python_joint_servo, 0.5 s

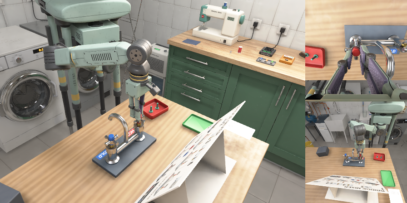R joints 63 112 -73 94 -66 104 20, 702 -96 140, 1 0 -100, 30 -95 1, 18. Torso joints 602. Base. Camera 1291 -498 681, -65 52 -56, 59 80 6
arm.servo_j([1.101, 1.960, -1.281, 1.639, -1.159, 1.808, 0.341])
arm.gripper.move(0.018)
torso.move(0.602)
base.move(0.000, 0.000, 0.000)

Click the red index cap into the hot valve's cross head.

arm.servo_j([1.097, 1.963, -1.282, 1.633, -1.153, 1.814, 0.340])
arm.gripper.move(0.030)
